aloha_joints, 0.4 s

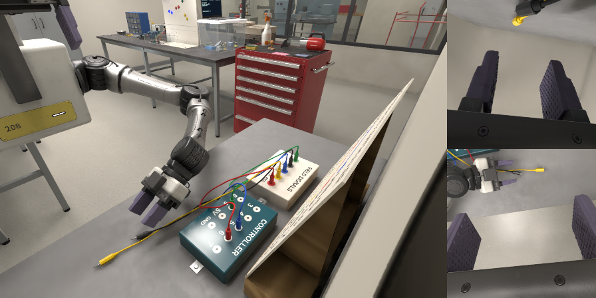R joints 124 14 -81 81 -83 102 -111, 521 -11 429, 42 0 -91, 0 -100 0, 94. L joints 74 35 -81 85 126 -48 119, 588 45 69, 0 -87 -50, 100 -1 0, 44. Torso joints 254. Camera 961 -95 481, -56 62 -55, 75 67 0
[1.297, 0.607, -1.413, 1.487, 2.205, -0.840, 2.074, 0.47, 2.157, 0.244, -1.418, 1.418, -1.453, 1.780, -1.945, 1.00, 0.254]

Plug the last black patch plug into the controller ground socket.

[1.334, 0.506, -1.444, 1.325, 2.241, -1.084, 1.906, 0.19, 2.156, 0.245, -1.418, 1.420, -1.453, 1.779, -1.943, 1.00, 0.254]
